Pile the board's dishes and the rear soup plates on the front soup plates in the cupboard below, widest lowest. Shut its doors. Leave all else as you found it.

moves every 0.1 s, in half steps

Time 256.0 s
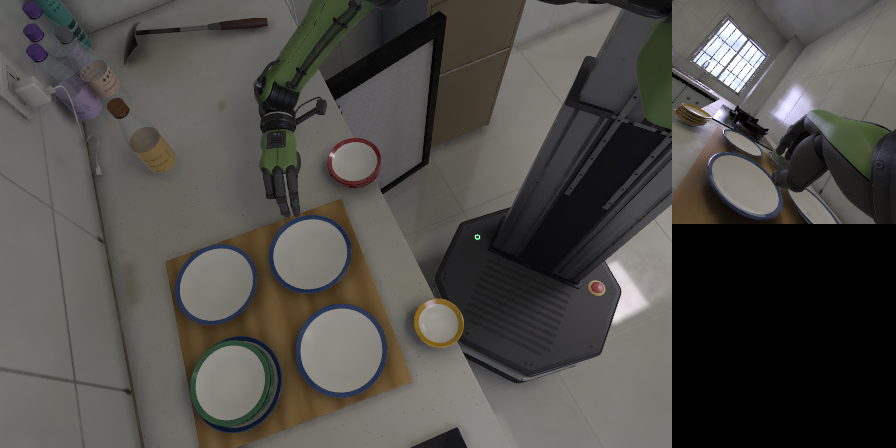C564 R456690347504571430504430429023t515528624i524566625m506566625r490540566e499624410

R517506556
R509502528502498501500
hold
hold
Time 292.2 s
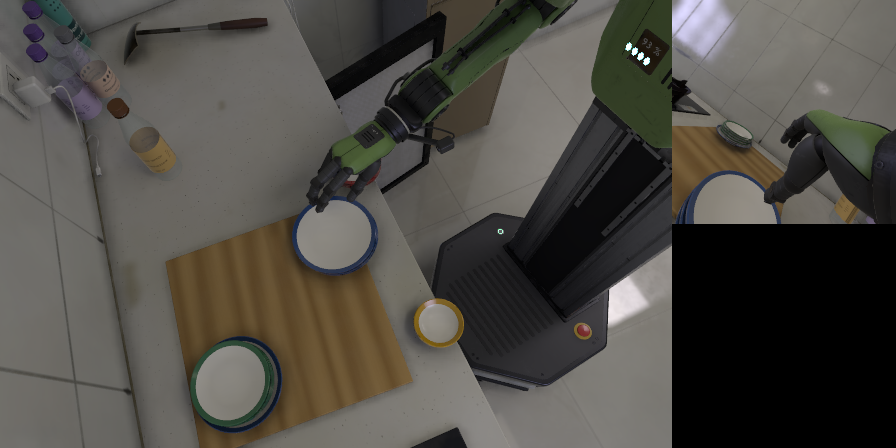C564 R477679343449576459441435453068t515505626i524588626m507589625r490540567e569652422

R531534539487476515500t500501498i500488500m500488500
R532534541487476515500t500508500i500489500m500488500
R532536544484480516500t500511500i500488500m500488500
R532536544484484516500t500511500i500495500m500495500
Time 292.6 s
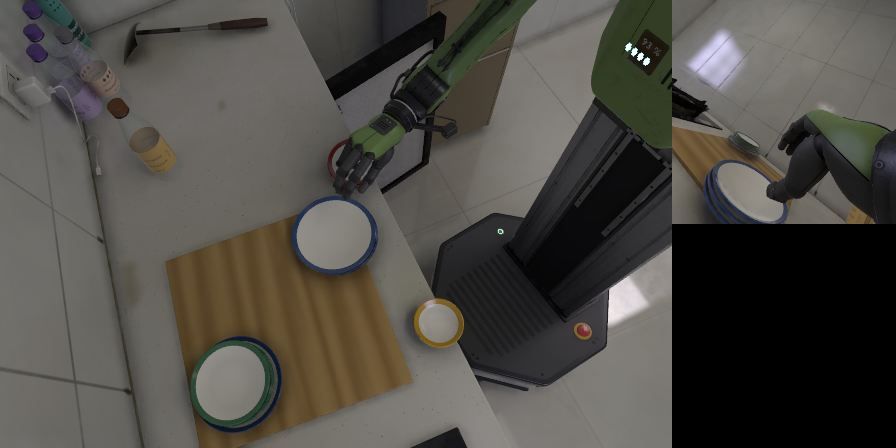C564 R484686352449565443457424452046t515512625i524573626m507574626r490540567e569644432

R532534541485490514500t500510500i500495500m500495500
R529530538486494513500t500506500i500499500m500499500
R519518523t500506499i500493499m500494499r500500499
R506506506496500502500t500502500i500499500m500498500
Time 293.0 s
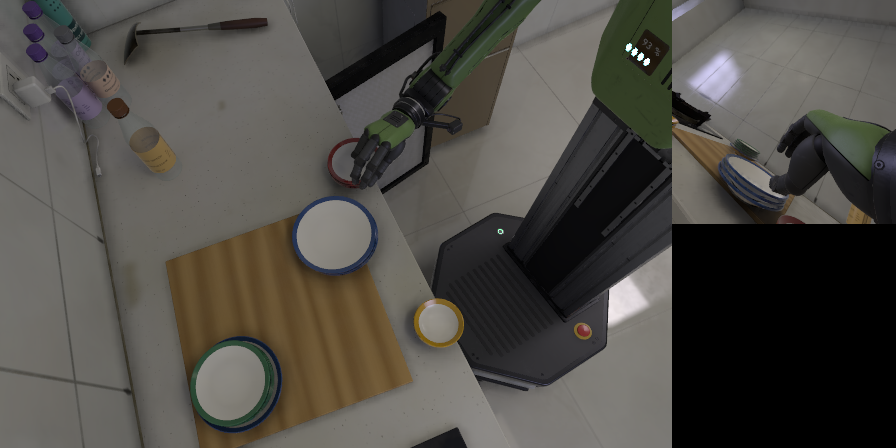C564 R489691358447556437464417457036t515520625i524570625m507571625r490540566e571644432

Rt500507499i500496499m500496499
Rt501517496i499494498m499493497r500500497
R500498500t500503500i500499500m500499500r500500501
Rt500497501i500504501m500503501r500500501
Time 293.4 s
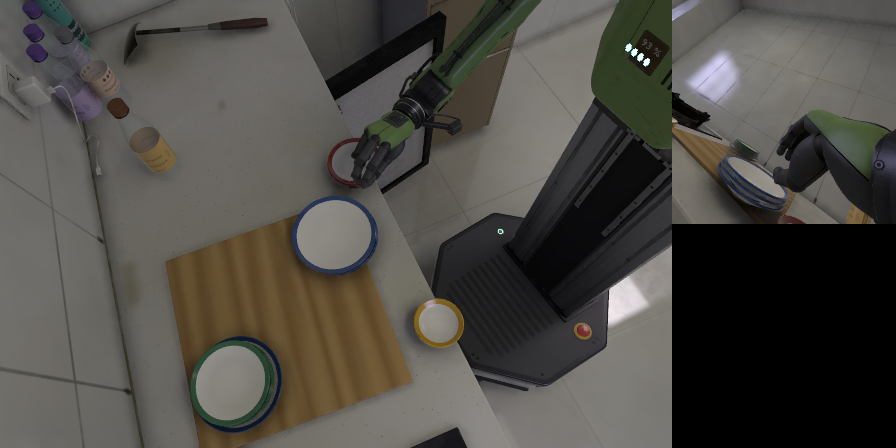C564 R489691358447556436464417457020t515530623i523565624m506566624r490540565e571644432

R501510494498506503500t499489502i501508501m500508502
R505528480491518508500
R506544469486524513500i500503500
R507554465488524514500
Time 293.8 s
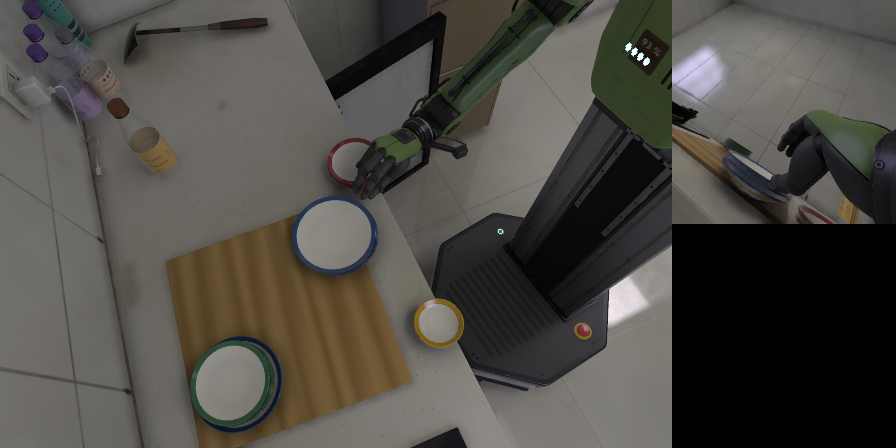C564 R489698353435547440465412468036t515521624i524572625m506572625r490540566e576651421

R502554469492520509500
R497548477498514503500
R493534484500508500500
R486516485500506500500
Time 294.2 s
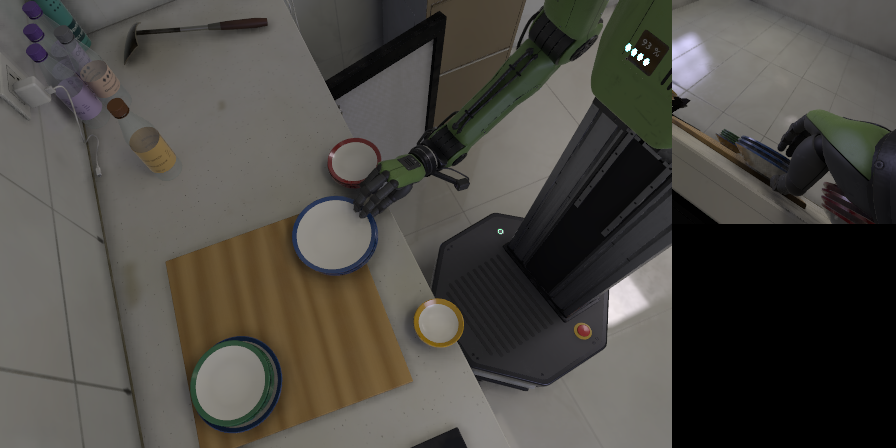C564 R488706349428543446465410474036t515521624i524572625m506573625r490540566e576658407

R479504484
R479502484501502498500
R478500483501502498500
R479500481500502500500
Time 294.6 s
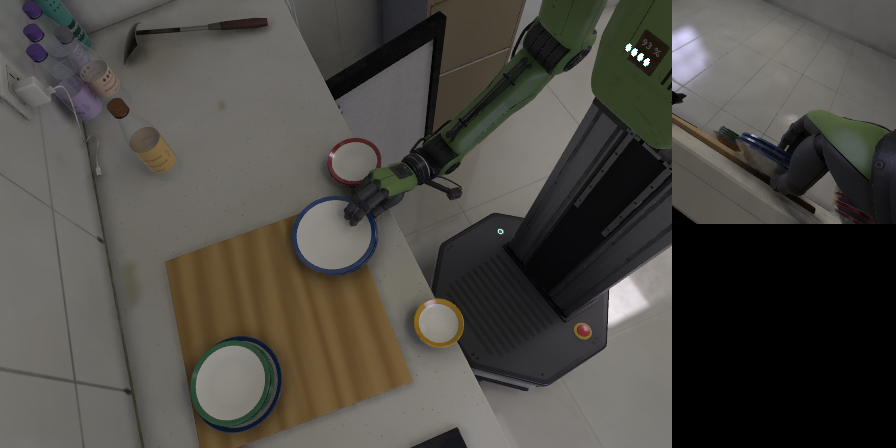C564 R484707345427544447464410475037t514521624i524572625m506573625r490540566e573660403

R485500487500502500500t500506500i500496500m500495500
R494500494t501502500
Rt501502500i500496500m500495500
R498500499i500496500m500495500
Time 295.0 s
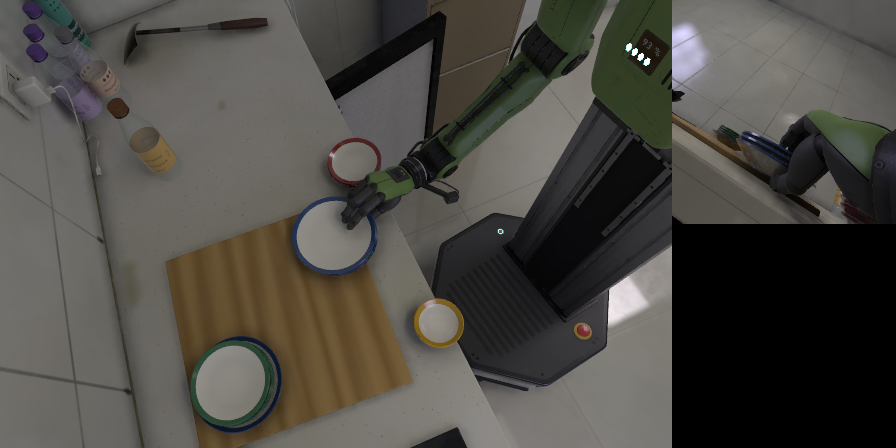C564 R482707344427544448464410475033t515520625i524568625m506567625r490540566e572661401

R498502499i500496500m500495500
Ri500496500m500495500
R500504500i500496500m500495500
Ri500496500m500495500
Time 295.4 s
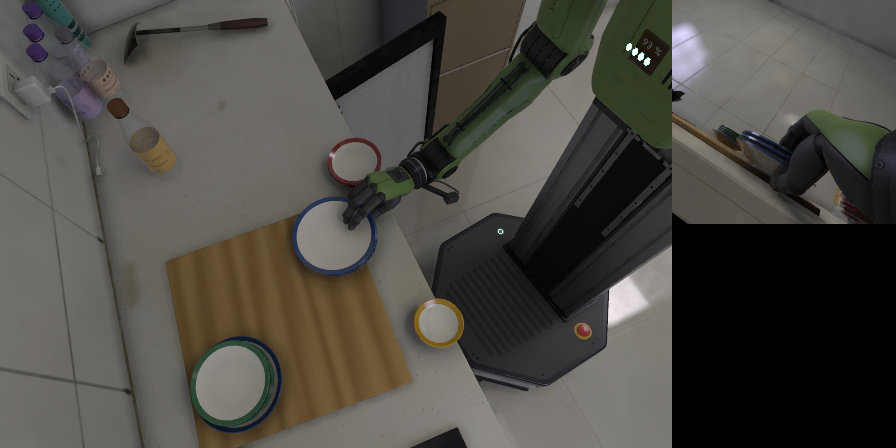C564 R483707344427544448464410475026t515522624i524563625m506561625r490540566e572661401

R500504500500500500500i500495500m500495500
Ri500495500m500495500
R501504498i500495500m500495500
Ri500495500m500495500
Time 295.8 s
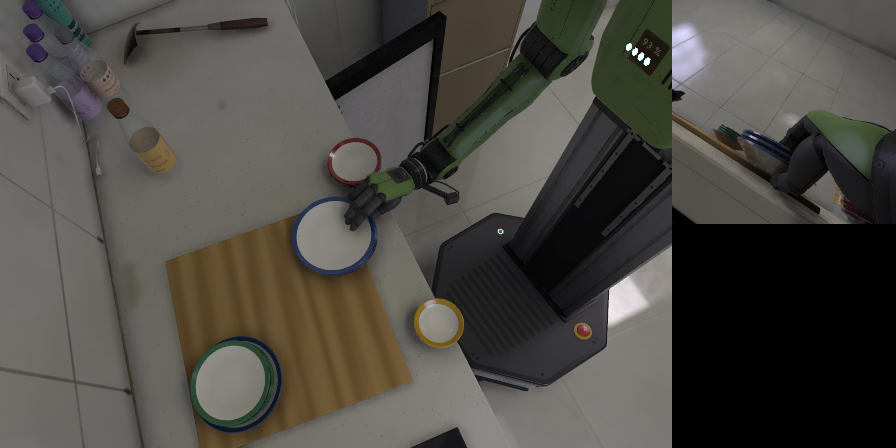C564 R483708344426544448464410475019t515523624i524558625m506556626r490540566e572661401

R500502500i500495500m500499499
Ri500495500m500500499
Rt501506499i500499499m500496498
Rt501513497i499496497m500492497r500500498
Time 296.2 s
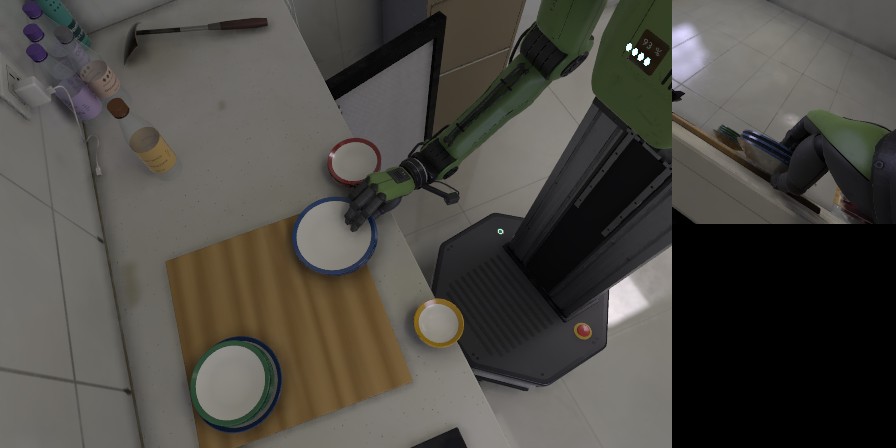C564 R483708344426543448465410475018t514523624i524555626m506556625r490540566e572661401

Rt502522495i498492496m499489496r500500497
Rt503526492i497488495m499487493
R500498500t503525493i497489496r500500497
R500494500m499486493r500500497
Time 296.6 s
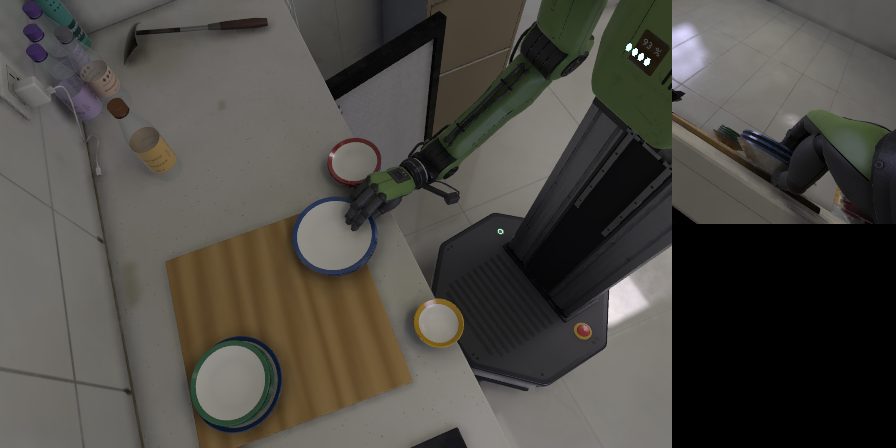C564 R483708344426543448465410475015t514525624i523554625m506555626r490540563e572661401

R500492500
R502490501t503526492i499492497m499488495r500500497
R502492501500498500500m501490495
R502492501m501490495r500501497
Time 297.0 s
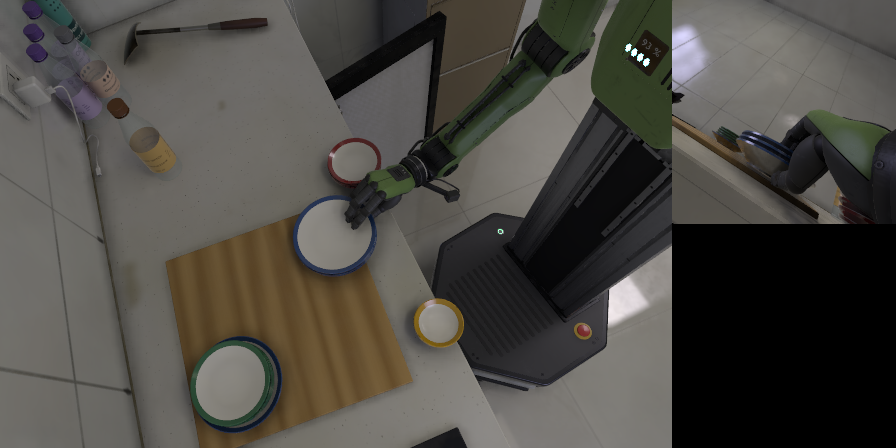C564 R483706344427543448465410475014t515524625i524553624m506553625r490540559e573660402

R502490501
R503486502500498500500t502526492r500501498
R502476501r500501499
R500464500500496500500
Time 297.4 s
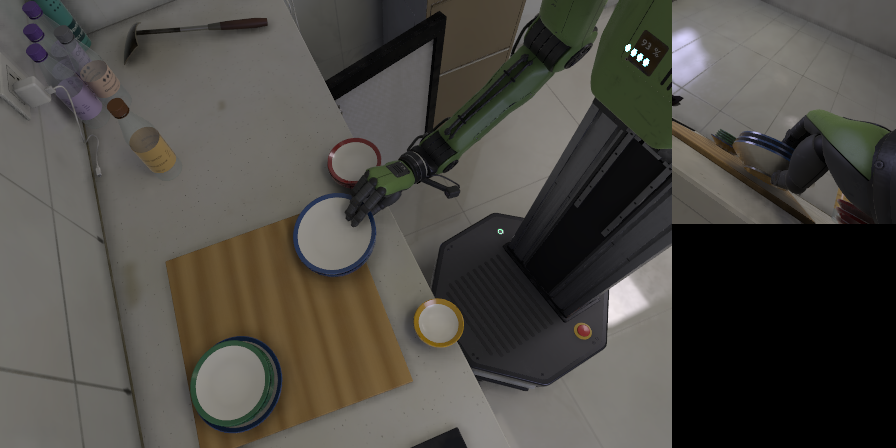C564 R483703344427544447465410474013t515525624i524553625m507553625r490541557e574659404

R498450499500494500500r500501499
R497442498499492502500t502524492i498492496r499501499
R497438498499492502500
R498446496499492502500m498488493
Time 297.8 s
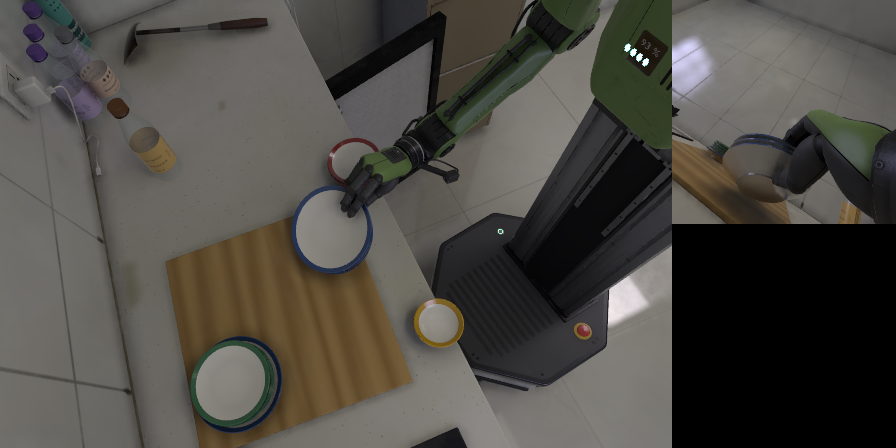C564 R482691344431545443466410471013t514526624i524555625m507554626r489543556e575656411

R499468497i497490496
Rt503523493
Rm500488493
hold
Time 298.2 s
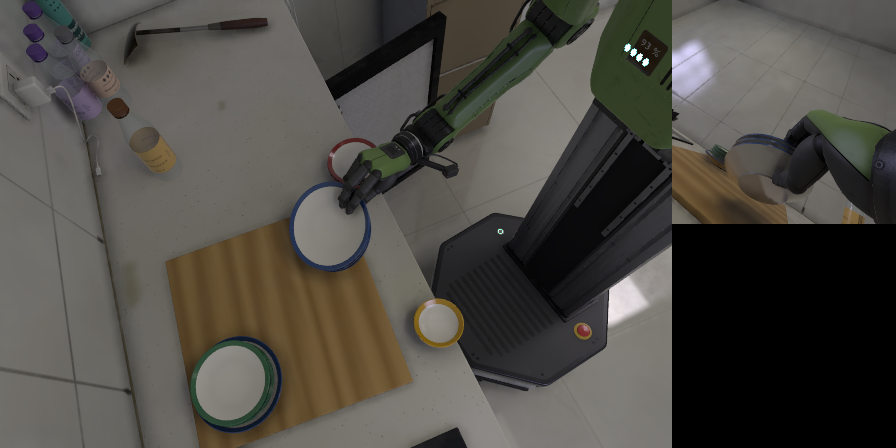C564 R482689344432545442466410471013t514526624i523555625m506554626r489543556e575655413

R501494498
hold
R510492503499498502500
R525488512501494498500
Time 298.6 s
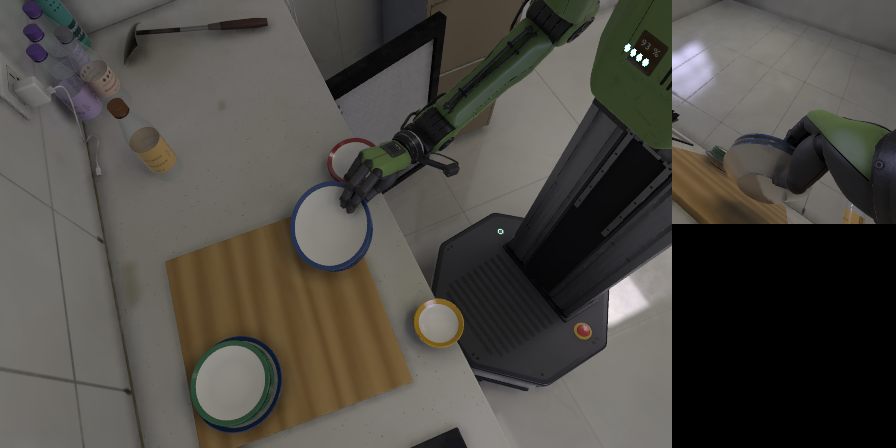C564 R483688344433545441466411470013t514526624i523555625m507554626r489543556e575655414

R544478523502488497500
R561470530505482496500
R565466531504480498500
R557470526501480498500
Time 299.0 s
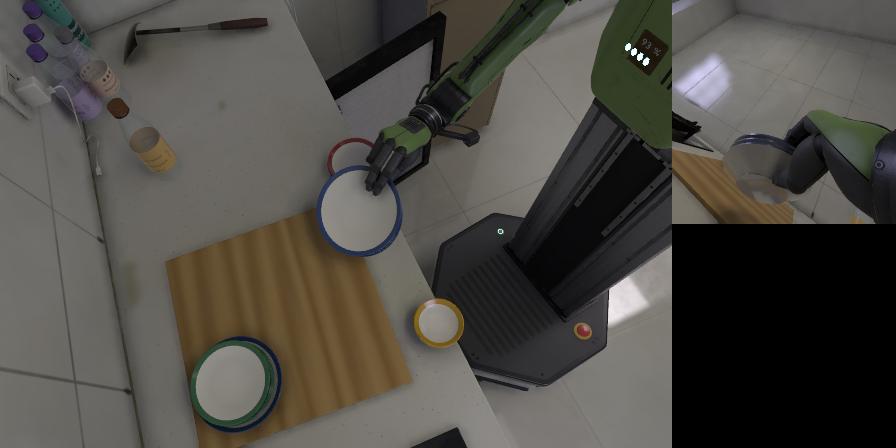C564 R494683350441550436467413463013t514526624i523555625m507554626r489543556e579645427

R537478516501484498500
R517490507
hold
hold
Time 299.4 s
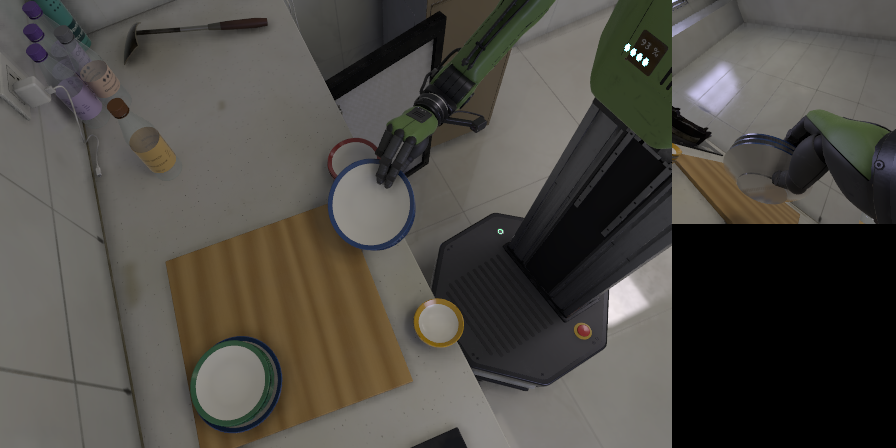C564 R499681352446551433468414460013t514526624i523555625m507554626r489543556e579640433

Ri499490496
R503496499 B499500498
Ri498491496 B491500489
B476501473
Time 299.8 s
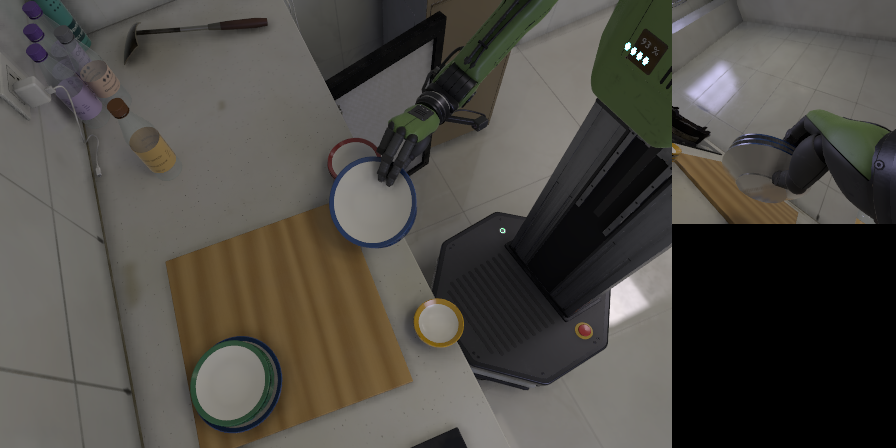C564 R500681355445551434467414461013t514526624i524554625m507554626r489543556e581640434

B461501456
B451502445
R511494504 B449503441
B452502445
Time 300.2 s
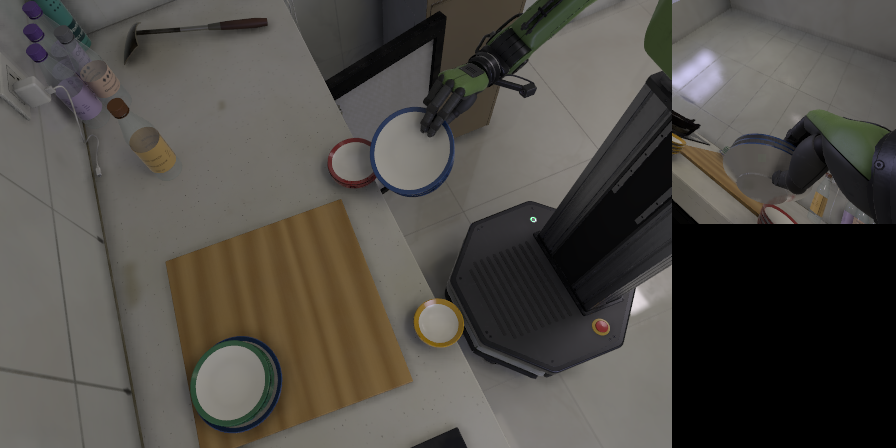C564 R523681380435551444461414467013t514526624i523555625m507554626r489543556e611640443

B463501459
Rt504524492 B478501476
hold
Rm498488493
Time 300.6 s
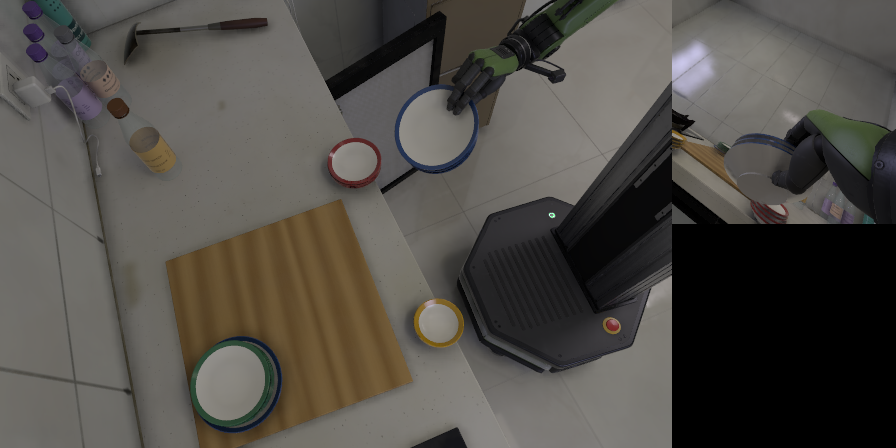C564 R532681388431551448460414469013t514526624i523555625m507554626r489543556e629640446

hold
Rt503524493
hold
Rm501490494
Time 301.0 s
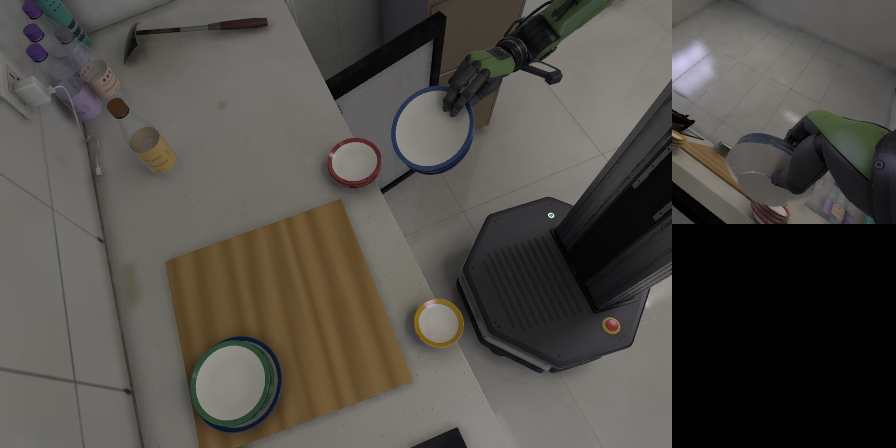C564 R531681387432551448459414469013t515526624i523555625m504553626r489543556e628640446

hold
Rt502524492
Rm499489493
hold
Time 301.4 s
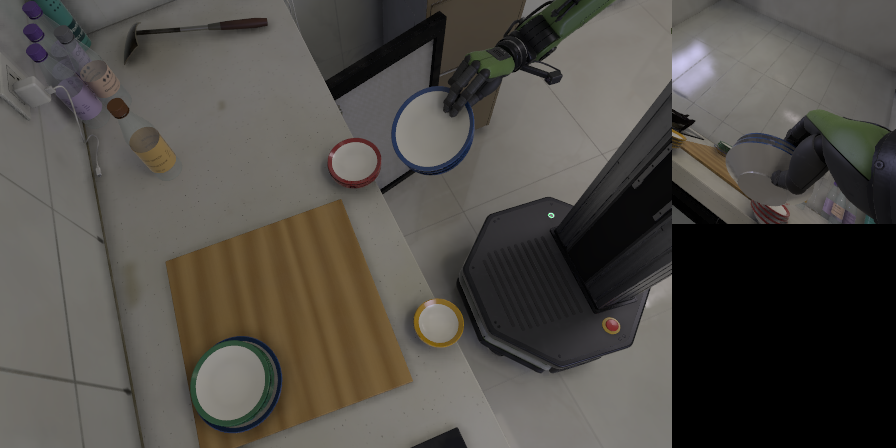C564 R531681387432551448459414469013t515526624i523555625m506553626r489543556e628640446

R503500499500500500500
R500504500t501524493m500489494
R501508498e500510500
R501514498e501518498
